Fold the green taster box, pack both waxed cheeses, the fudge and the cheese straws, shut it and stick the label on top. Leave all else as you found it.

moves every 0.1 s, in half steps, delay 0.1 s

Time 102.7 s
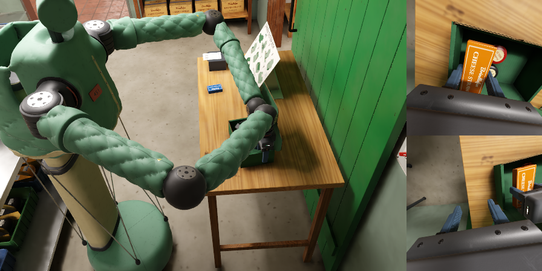C545 R543770491500600500483500599060e471683390 L540798529500600500483500598049e494694637

L498582499
L497562501
L496540500
L496516500
hold
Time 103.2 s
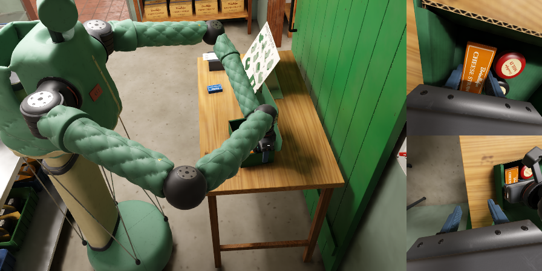C545 R543770491500600500483500599060e471683390 L540813529500600500483500598049e494702634

L498498499
hold
L498500499500500500521
hold
hold
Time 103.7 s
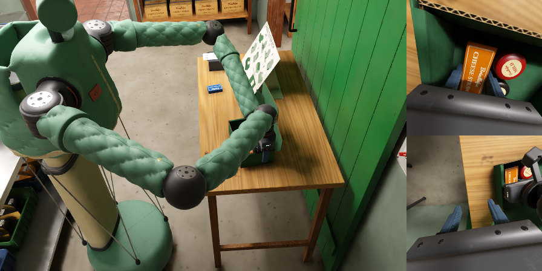C545 R543770491500600500483500599060e471683391 L540813529500600500483500598070e494703634

L498496499
L498490499
L498464499
L498432499e507470499
L498400499e505454509
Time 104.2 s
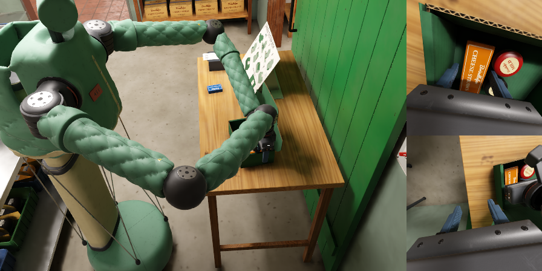C545 R543770491500600500483500599060e471683391 L540809529500600500483500598070e494702635

L497378503e502446516
L488378525e493444534
L478398554e481450553
L469440587
L462480614
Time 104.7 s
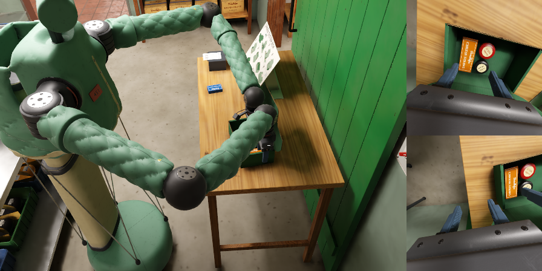C545 R543770491500600500483500599060e471684391 L536780540500600500483500598070e488684651

L458506625e439502592
L455516626e433502591
L457516623e431502584
L457516621e430504577
L458514619e423502577
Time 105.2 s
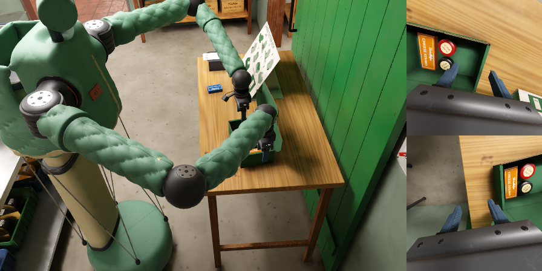C545 R543770491500600500483500599060e471683390 L525784574500600500483500598070e467683678

L457516623e418502575
L456516625e416500569
L456516625e413500564
L458514619e417498555
L457516621e414498551
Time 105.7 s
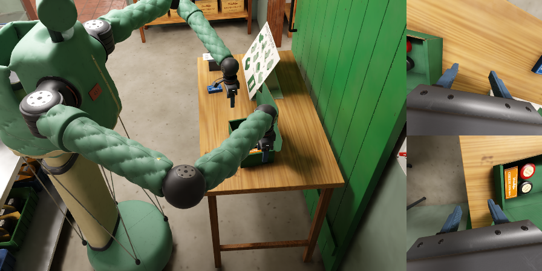C545 R543770491500600500483500599060e471683390 L514789609500600500483500598070e440682699

L457516621e414496547
L457516623e414498541
L458514623e417498535
L457516621e421494530
L458516619
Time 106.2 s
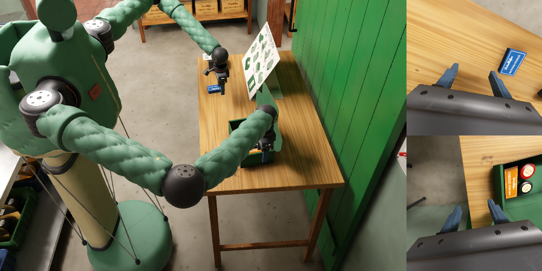C545 R543770491500600500483500599060e471683390 L504794639500600500483500598070e418681709

L460516615
L468522595
L475524566
L486514533
L494502509
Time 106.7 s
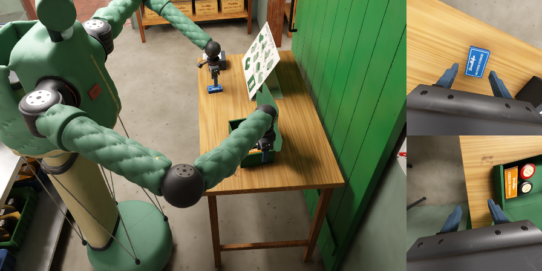C545 R543770491500600500483500599060e471684390 L495800664500600500483500598070e399679715

hold
hold
L493530497
L488564497500502500500
L490566498
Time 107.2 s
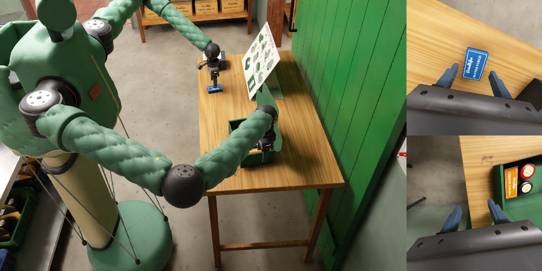C545 R543770491500600500483500599060e471684390 L494805664500600500483500598070e399680715

L496544498
L499520497501500498500
hold
hold
L496496498
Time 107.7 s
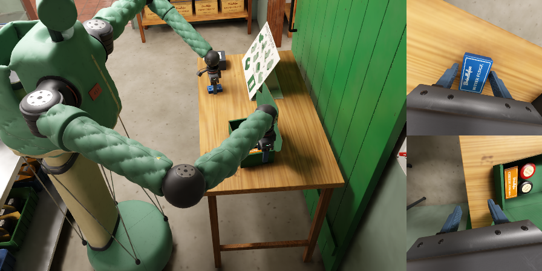C545 R543770491500600500483500599060e471684390 L494814664500600500484500599070e405682713

L498496499500500500482
hold
hold
hold
L497492497
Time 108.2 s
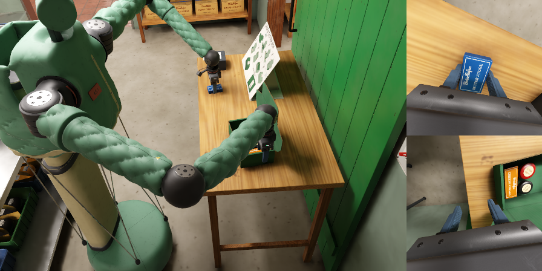C545 R543770491500600500483500599060e471684390 L494814664500600500484500599054e405682713

L499468493
L505440483
L516424455
L527420423
L535434402e572496482
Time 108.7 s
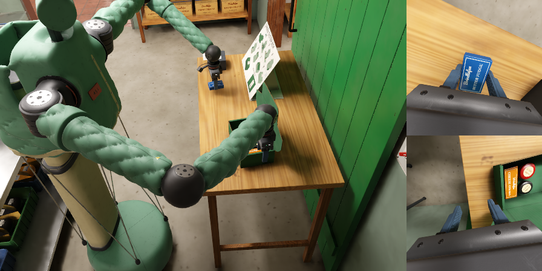C545 R543770491500600500483500599060e471684390 L497801658500600500484500599054e403681714

L542448387e594500471
L546458383
L545468380
L540474385
L540472385e610504448
